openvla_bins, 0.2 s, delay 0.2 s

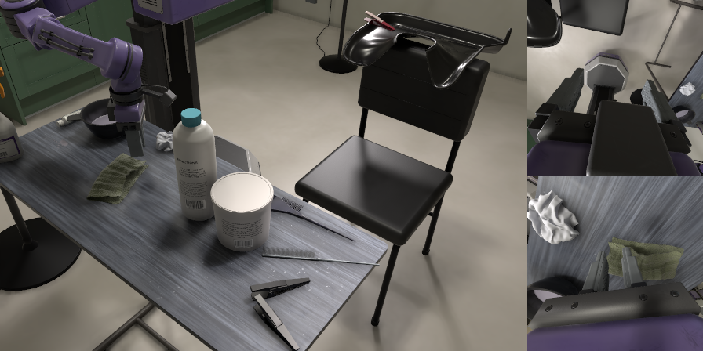R -285 -65 1091, -1 78 62, 8 62 -78, 24. L 147 -450 1183, -1 78 62, -62 48 -61, 94. Camera 1430, 1 -78 -62

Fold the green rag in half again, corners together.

124 112 119 128 144 141 66 128 128 128 128 128 128 255
